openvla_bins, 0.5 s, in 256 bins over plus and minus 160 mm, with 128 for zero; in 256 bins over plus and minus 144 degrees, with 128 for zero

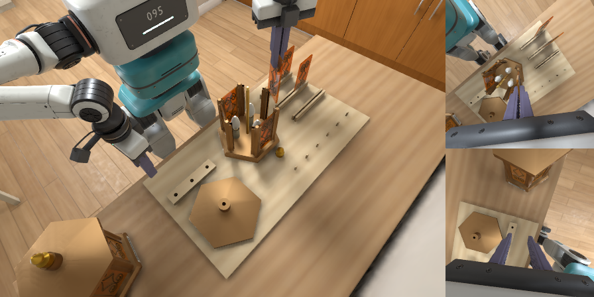R -207 49 655, 8 51 85, -79 -49 37, 44. L 143 -232 652, 8 52 85, 97 -25 6, 3. Base. Camera 781, -8 -51 -85

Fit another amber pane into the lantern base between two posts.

128 128 128 128 128 128 87 129 133 136 128 128 128 0 128 128 128
